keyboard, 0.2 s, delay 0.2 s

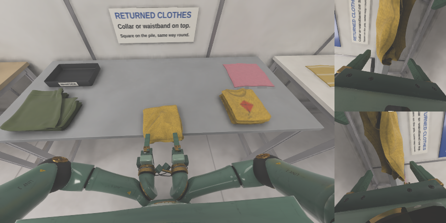R 38 580 259, -8 21 97, -1 -98 21, 104. L -90 588 257, -5 22 97, 2 98 -22, 104. Base. Head -4 52. Camera 585, 0 79 62, 100 0 0

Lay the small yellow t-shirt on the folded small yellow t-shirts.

R> w7 L> w11
